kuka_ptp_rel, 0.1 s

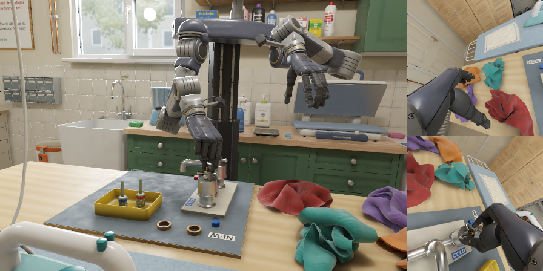R joints 50 27 -44 94 29 -76 -15, 531 -268 132, 2 -2 -100, 97 26 2, 13, tips 15 27 124, 15 63 126, 7 45 63, -10 44 56, -22 42 51. L joints 10 82 -73 86 45 -93 68, 546 -16 309, 0 0 -100, -100 0 0, 96, tips 15 12 123, 21 -106 124, 4 -106 125, -13 -107 122, -28 -104 102. Torso joints 720. Base. Camera 1223 -492 352, -94 28 -18, 28 96 3

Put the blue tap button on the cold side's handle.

R: PTP_REL {A1 -1.13, A2 2.99, A3 0.75, A4 -2.89, A5 3.37, A6 0.12, A7 -2.22}
R: GRIP(19.4)
R: SET_index({index_x 0.8, index_y 2.2, index_z 0.0})
R: SET_middle({middle_x 0.0, middle_y 1.0, middle_z 2.0})
R: SET_ring({ring_x 0.1, ring_y -1.2, ring_z 2.2})
L: PTP_REL {A1 -0.02, A2 0.00, A3 0.00, A4 -0.06, A5 0.00, A6 0.03, A7 -0.03}
